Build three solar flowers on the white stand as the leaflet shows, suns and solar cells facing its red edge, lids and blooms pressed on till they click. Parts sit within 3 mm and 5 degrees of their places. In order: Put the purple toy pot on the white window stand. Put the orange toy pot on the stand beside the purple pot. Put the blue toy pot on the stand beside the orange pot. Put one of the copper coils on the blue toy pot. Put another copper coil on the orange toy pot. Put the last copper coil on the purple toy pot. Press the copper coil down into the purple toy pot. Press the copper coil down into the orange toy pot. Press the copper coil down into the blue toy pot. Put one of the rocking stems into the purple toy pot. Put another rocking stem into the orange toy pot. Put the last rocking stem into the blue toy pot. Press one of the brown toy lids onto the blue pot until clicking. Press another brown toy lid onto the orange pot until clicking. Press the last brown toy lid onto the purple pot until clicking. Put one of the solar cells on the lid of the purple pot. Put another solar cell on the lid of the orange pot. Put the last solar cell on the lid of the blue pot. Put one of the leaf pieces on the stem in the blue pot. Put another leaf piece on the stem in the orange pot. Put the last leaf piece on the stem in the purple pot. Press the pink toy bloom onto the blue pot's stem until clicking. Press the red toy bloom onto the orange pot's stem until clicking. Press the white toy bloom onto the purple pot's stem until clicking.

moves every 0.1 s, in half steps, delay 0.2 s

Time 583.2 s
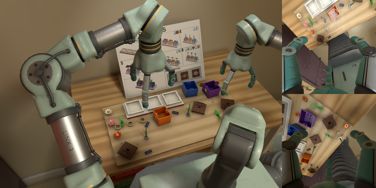C547 R588667424500600499532500405120t500432647i559534647m441534647e644623386 L504633383500600500595500531120t500568647i559466647m441466647e444591349

R469568590t500507500i490494500m510494500 L379554478500494500500t500493500i490506500m510506500
R476554571t500508500i490494500m510494500 L379554478t500492500i490506500m510506500
R482538552t500508500i496498500m504498500 L379552478500496500500t500491499i490506498m510506498
R490518526t500508500i496498500m504498500 L378554476500496500500t500492500i490506494m510506494
R495506509t500508500 L378552476500494502500t500492500i490506490m510506490
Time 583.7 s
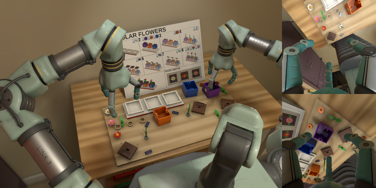C547 R581684446500600499533499405089t500443647i543525647m457525647e631630397 L475646379500600500594500535087t500557647i542476647m458476647e418604336

Rt500498500i496498500m504498500 L380554476500494502500t500492500i489506488m511506488
Rt500504500i490494499m510494499 L379554478t500489495i491505491m509505491
Rt500502500i498499500m502499500 L379554480500496500500t500488491i497502495m503502495
Rt500509499i494496499m506496499 L379554480500496500500t500488488i498501498m502501498
Rt500502500i505503500m495503500 L379554480500494500500t500489491
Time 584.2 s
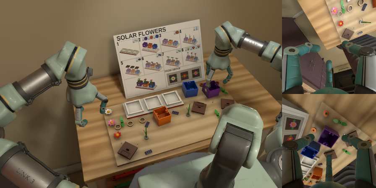C547 R580686448500600500533500406078t500448647i538522647m462522647e629631398 L452657375500600500593500538056t500545646i527484634m473484634e406611323

L381552480t500494499i496502498m504502498
L385550479500496502500t500504504i499501500m501501500
L391548480500496502500t500501500
L414538484t500498496
L439526488t500497496i499500500m501500500
